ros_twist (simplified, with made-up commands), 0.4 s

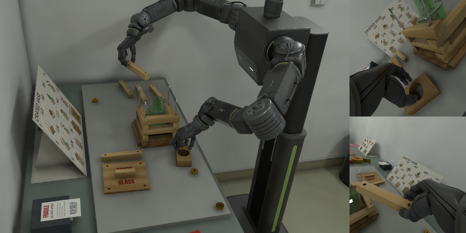R 549 -236 1098, -6 41 -91, 90 41 12, 17, tips 13 23 105, 20 52 106, 6 52 105, -8 36 47, -18 35 43. L 400 146 915, 0 0 -100, -98 19 0, 31, tips 13 -18 104, 20 -61 105, 6 -61 105, -9 -34 55, -18 -33 50. Base. Camera 770 1274 1788, -24 -82 -53, -97 25 5

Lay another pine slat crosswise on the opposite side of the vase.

right_twist: {linear: {x: -0.018, y: 0.081, z: 0.001}, angular: {x: 0.02, y: 0.00, z: 0.67}}
right_gripper: {position: 0.002}
right_thumb: {thumb_x: 0.000, thumb_y: 0.000, thumb_z: 0.000}
right_index: {index_x: 0.000, index_y: 0.000, index_z: 0.000}
right_middle: {middle_x: 0.000, middle_y: 0.000, middle_z: 0.000}
right_ring: {ring_x: 0.000, ring_y: 0.000, ring_z: 0.000}
right_little: {little_x: 0.000, little_y: 0.000, little_z: 0.000}
left_twist: {linear: {x: 0.000, y: 0.000, z: 0.000}, angular: {x: 0.00, y: 0.00, z: 0.00}}
left_gripper: {position: 0.031}
left_thumb: {thumb_x: 0.000, thumb_y: 0.000, thumb_z: 0.000}
left_index: {index_x: 0.000, index_y: 0.000, index_z: 0.000}
left_middle: {middle_x: 0.000, middle_y: 0.000, middle_z: 0.000}
left_ring: {ring_x: 0.000, ring_y: 0.000, ring_z: 0.000}
left_little: {little_x: 0.000, little_y: 0.000, little_z: 0.000}
cmd_vel: {linear: {x: 0.000, y: 0.000}, angular: {z: 0.000}}
